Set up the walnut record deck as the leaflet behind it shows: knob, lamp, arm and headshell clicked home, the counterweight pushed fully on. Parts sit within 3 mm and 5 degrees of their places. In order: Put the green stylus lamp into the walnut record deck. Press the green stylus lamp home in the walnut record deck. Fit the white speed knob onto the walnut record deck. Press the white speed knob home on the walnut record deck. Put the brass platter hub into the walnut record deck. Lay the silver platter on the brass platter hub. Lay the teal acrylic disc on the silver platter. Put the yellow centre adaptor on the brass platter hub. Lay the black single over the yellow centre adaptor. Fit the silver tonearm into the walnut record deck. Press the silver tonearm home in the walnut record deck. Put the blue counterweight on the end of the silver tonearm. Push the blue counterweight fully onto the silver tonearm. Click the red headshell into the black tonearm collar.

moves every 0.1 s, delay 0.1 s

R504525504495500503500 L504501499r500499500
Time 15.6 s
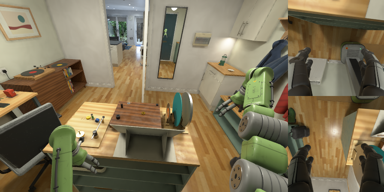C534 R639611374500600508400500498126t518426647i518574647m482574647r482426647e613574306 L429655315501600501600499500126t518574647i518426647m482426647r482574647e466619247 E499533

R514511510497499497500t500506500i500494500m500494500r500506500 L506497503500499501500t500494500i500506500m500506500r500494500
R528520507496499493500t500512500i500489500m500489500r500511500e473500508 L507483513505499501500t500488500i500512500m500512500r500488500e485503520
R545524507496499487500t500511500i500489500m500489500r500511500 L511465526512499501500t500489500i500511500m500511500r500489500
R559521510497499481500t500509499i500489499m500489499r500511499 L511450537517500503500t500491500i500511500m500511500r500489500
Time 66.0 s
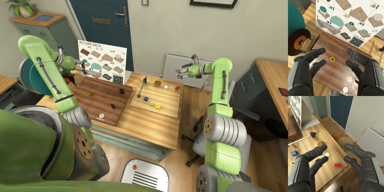C554 R559634393449566556572496570044t518470647i518530647m482530646r482470647e569594282 L412604379506583556599489506053t518535646i518465647m482465647r482535647e436601291 E515554

R466554508495483498500 L548469527513512499500t500499500m500501500r500499500
R467551508495484498500 L548469527513512499500m500501500r500499500
R472541506496487498500 L547470527513512500500
R480530503498491499500 L547469527513512500500
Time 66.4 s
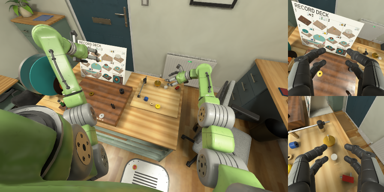C554 R547653395441570540556500583044t518470647i518530647m482530646r482470647e568594296 L430593390515573567599489489052t518534646i518466647m482465647r482535647e441600295 E515554

R490515501499495499500 L548468526513512500500
Re498518501 L549468525512512500500e510498523
L549468525512512499500
R501499497 L548469527513511499500
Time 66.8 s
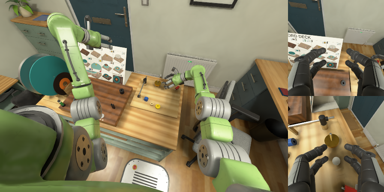C554 R544657396440571537552500585044t518470647i518530647m482530646r482470647e567594299 L451579402528560575595493470052t518534646i518466647m482465647r482535647e445598304 E515554

L547470527513511500500
L544471525512510500500
L536476520509508500500
R500499498 L527483515507506500500
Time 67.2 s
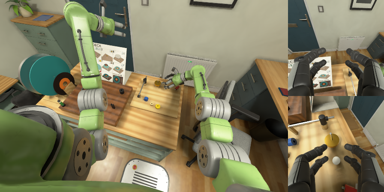C554 R544657396440571537552500585044t518470647i518530647m482530646r482470647e567594299 L470567414539548578590498456052t518534646i518466647m482465647r482535647e451593312 E515554

L514491507
L504496501502501499500
hold
hold
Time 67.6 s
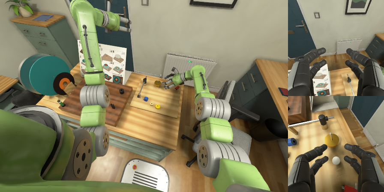C554 R544657396440571537552500585044t518470647i518530647m482530646r482470647e567594299 L474564416542545579588500453052t518534646i518466647m482465647r482535647e452592314 E515554

L500500498
hold
hold
hold
hold
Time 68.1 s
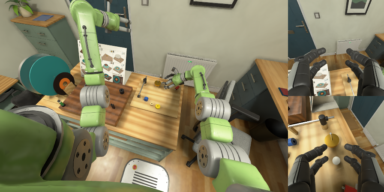C554 R544657396440571537552500585044t518470647i518530647m482530646r482470647e567594299 L473565416542545579588500453052t518534646i518466647m482465647r482535647e452592313 E515554

hold
hold
R500498497
R499496496 L500499498
R499496496
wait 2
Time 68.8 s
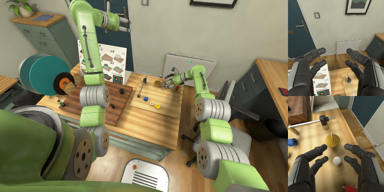C554 R544656395440571537552500585044t518470647i518530647m482530646r482470647e567594298 L473565416542545579588500453052t518534646i518466647m482465647r482535647e452593313 E515554

L500500498
R500499498
R500503498
R501511499
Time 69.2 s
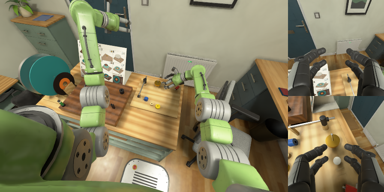C554 R544657395440571537552500585044t518470647i518530647m482530646r482470647e567594298 L473565416542545579588500453052t518534646i518466647m482465647r482535647e452593313 E515554

R503517499500501501500
R503517499
R501515498
R500513498
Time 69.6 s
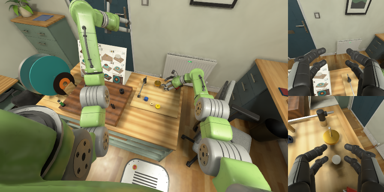C554 R544665396439570537553501585044t518470647i518530647m482530646r482470647e567596300 L473565416542545579589500453052t518534646i518466647m482465647r482535647e452593313 E515554

R500510498
hold
hold
Rt500502500i500498500m500499501r500502500
Rt500507500i500492500m500493500r500508500 L501499499
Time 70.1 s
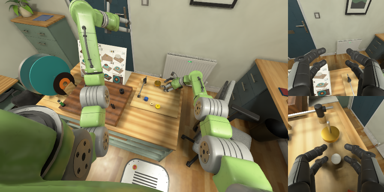C554 R544667396440570537553500585044t518470647i518530647m482530646r482470647e568597301 L473565416542545579589500453052t518534646i518466647m482465647r482535647e452593313 E515554

Rt500509500m500492500r500509500
Rt500506499i500491498m500490498r500509498
Rt500514496i500479493m500478493r500521493
Rt500522490i500468485m500467485r500532485
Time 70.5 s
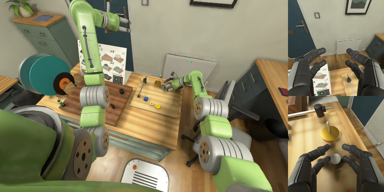C554 R544667396440570537553500585026t518479646i518520646m482522646r482479646e568597301 L473565416542545579588500453052t518534646i518466647m482465647r482535647e452593313 E515554

Rt500522490i500470485m500467484r500532484
Rt500512494i500483491
Rt500490505i500516508m500500502r500499502
Rt500489505i500517508r500498502
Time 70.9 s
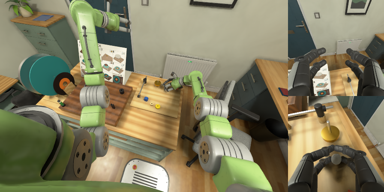C554 R544667396440570537553501585000t518492641i518502639m482519645r482483645e568597301 L473565416542545579588500453052t518534646i518466647m482465647r482535647e452593313 E515554

Rm500500502r500499502
Rm500499501
hold
Rt500500501m500498500r500502500
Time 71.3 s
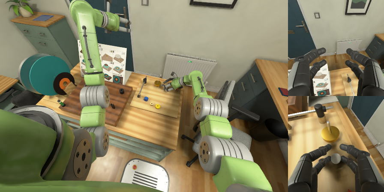C554 R545667396440570537553500585021t518481646i518518647m482519647r482479647e568597301 L473565416542545579588500453052t518534646i518466647m482465647r482535647e452593314 E515554

R498490496500499500500r500503500e499506496
R496478493500498500500t500501500e497513489
R485472481501494500500r500504499
R471476465501488500500
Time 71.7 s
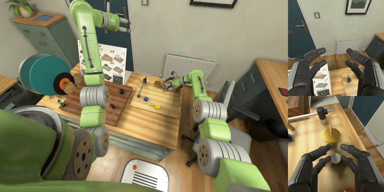C554 R543662394439571536551500586021t518481647i518519647m482520648r482480648e566602295 L473566416542545579588500453052t518534646i518466647m482465647r482535647e452593313 E515554

R463479455500484500500m500497499e485516475
R461479454500483501500r500504498
R460480454499482501500
R460481454499481501500m500496498r500504498
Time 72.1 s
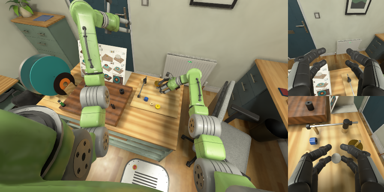C554 R528653376433571523531499595021t518482647i518519647m482520648r482480647e559608284 L473565416542545579588500453052t518534646i518466647m482465647r482535647e452593314 E515554

R460481453499481501500
R460481453499482501500m500495498r500504499
R460480453500482500500
R460480453500482501500r500505499
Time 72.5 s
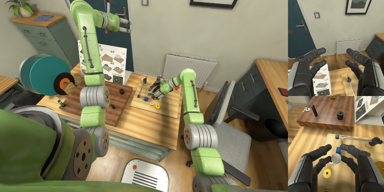C554 R510645356430571505506500600021t518482647i518519647m482520647r482480647e552608274 L473566416542545579588500453052t518534646i518466647m482465647r482535647e452593313 E515554

R460480453499482501500
R461481455499482501500m500495498
R467484462499485501500m500494498
R475488471499488500500
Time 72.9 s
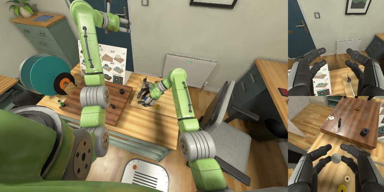C554 R494637337431571488482499598021t518482647i518519647m482520647r482480647e547605268 L473565416542545579588500453052t518534646i518466647m482465647r482535647e452593314 E515554

R486493482499493500500r500506498
R495497493499497501500
R500499498
Rm500494499
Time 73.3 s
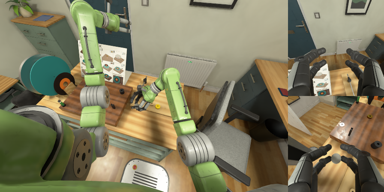C554 R489635331432571481473500596021t518482647i518519647m482519646r482481647e546604268 L473566416542545579588500453052t518534646i518466647m482465647r482535647e452593314 E515554

Rr500506498
Rm500493498
Rm500493498r500506498 B499502500
B497508499
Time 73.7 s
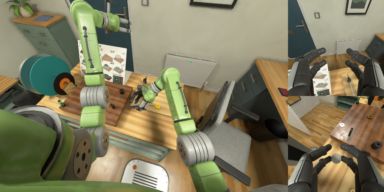C554 R489635331432571481473500596021t518482647i518519647m482520647r482481647e545604268 L473566416542545579588500453052t518534646i518466647m482465647r482535647e452593313 E515554

Rm500493498 B493519498
Rm500492498r500507498 B488530497
B484540496
B482548496
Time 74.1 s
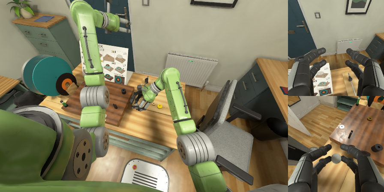C554 R488635330431570481473500596021t518482647i518519647m482519647r482481646e540604267 L473565416541545579589500454052t518534646i518466647m482465647r482535647e447593313 E515554

B480553495
B479555495
B479556495
Rm500492497 B480554495
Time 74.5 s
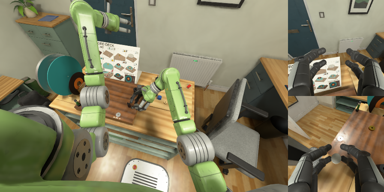C554 R489635331432571481473500596021t518482647i518519647m482519647r482481646e543604267 L473566416542545579589499453052t518534646i518466647m482465647r482535647e449593313 E515554

Rm500491497 B481549495
B483543496
B486535497
Rr500508498 B490525498
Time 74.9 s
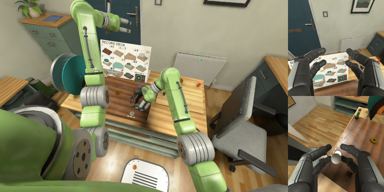C554 R489635331432571481473500596021t518482647i518519647m482519647r482481647e545604267 L474566416542545579588499453052t518534646i518466647m482465647r482535647e452593314 E515554

L504499499500500501500 B495514498
L505499499
hold
Rm500491497
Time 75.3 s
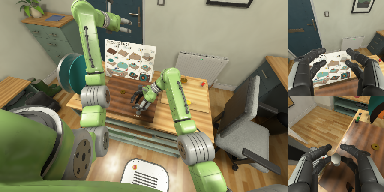C554 R490635331432571481473500596021t518482647i518519647m482519647r482481647e547604268 L475566416542545579588500453052t518534646i518466647m482465647r482535647e454593314 E515554

hold
Rr500509498
hold
hold
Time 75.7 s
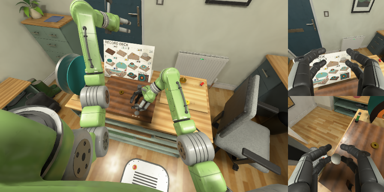C554 R488635331432571481473500596021t518482647i518519647m482519647r482481647e545604268 L473565416541545579589500453052t518534646i518466647m482465647r482535647e452593313 E515554

hold
hold
hold
R501510498r500510497
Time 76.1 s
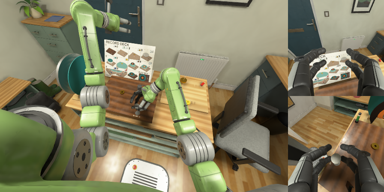C554 R489635331432571481473500596021t518482647i518519647m482519647r482481647e546604268 L473566416542545579588500453052t518534646i518466647m482465647r482535647e452593314 E515554

R500521498
R500525499 L499499498
R501523499m500490497
R501519499501499500500r500510496
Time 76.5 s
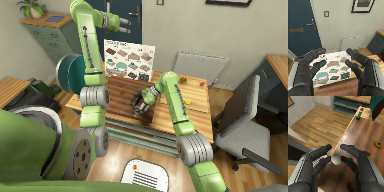C554 R489643331432571481473500596021t518482647i518519647m482519647r482481647e546608267 L473565416542545579588500453052t518534646i518466647m482465647r482535647e452593314 E515554

R502515499
R501512499
R501511498
R500507498
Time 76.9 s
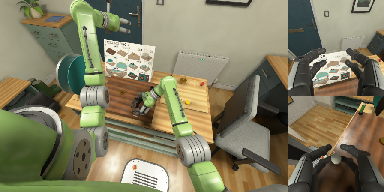C554 R489650331432571481472500596021t518482647i518519647m482519647r482481647e546611267 L473566416542545579588500453052t518534646i518466647m482465647r482535647e452593314 E515554

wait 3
Rr500510497
hold
hold
Rm500489496
hold
hold
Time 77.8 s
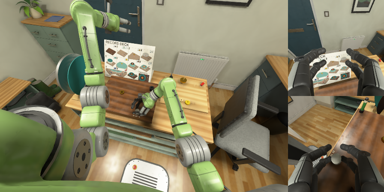C554 R489651331432571481472500596021t518482647i518519647m482519647r482481647e546611267 L473566416542545579588500453052t518534646i518466647m482465647r482535647e452593314 E515554

hold
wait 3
R502500499
Rr500511497
R501499499
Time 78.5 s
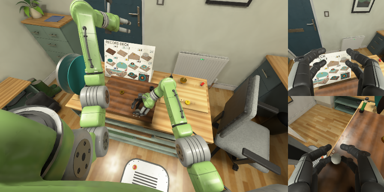C554 R489652331432571481472500596021t518482647i518519647m482519647r482481647e546611267 L473566416542545579588500453052t518534646i518466647m482465647r482535647e452593314 E515554

hold
hold
Rr500511496
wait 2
R500501499499500499500
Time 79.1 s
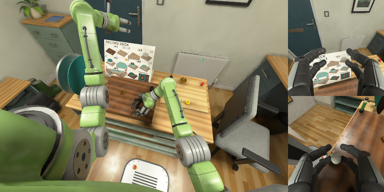C554 R489651331432571481472500596021t518482647i518519647m482519647r482481647e546611267 L473566416542545579588500453052t518534646i518466647m482465647r482535647e452593314 E515554

R499502499499500498500r500511496
R499503499
R500504499
R501505499
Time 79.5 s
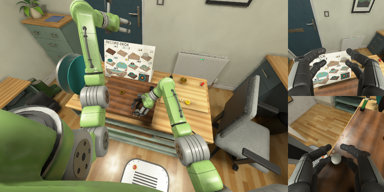C554 R489653331433572480472501596021t518482647i518519647m482519647r482481646e545611268 L473566416542545579588500453052t518534646i518466647m482465647r482535647e452593314 E515554

R501505499m500488496
R501504499
hold
hold
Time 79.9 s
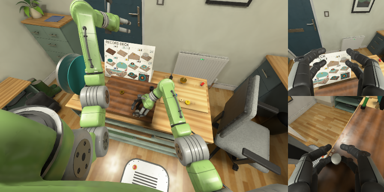C554 R489655331433572480472501596021t518482647i518519647m482519647r482481646e545612268 L473566416542545579588500453052t518534646i518466647m482465647r482535647e452593314 E515554

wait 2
Rt500494500i500505500m500494497r500505497
Rt500491500i500508500m500499498r500501498
Rm500500498r500499498
Rm500501499r500499499
Rm500502499r500498499
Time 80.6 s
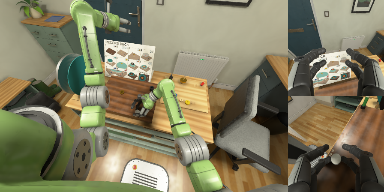C554 R489655331433572480472501596036t518473647i518526647m482520645r482479645e545612268 L473566416542545579588500453052t518534646i518466647m482465647r482535647e452593314 E515554

Rm500503500r500497500
R501499498m500505501r500496501
Rm500505502r500495502
hold
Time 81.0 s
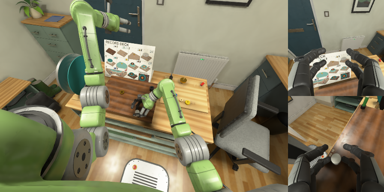C554 R489655331433572480472501596038t518473647i518527647m482524645r482476645e545612267 L473566416542545579588500453052t518534646i518466647m482465647r482535647e452593314 E515554

hold
R501493499m500501500
R501487499
R501485499
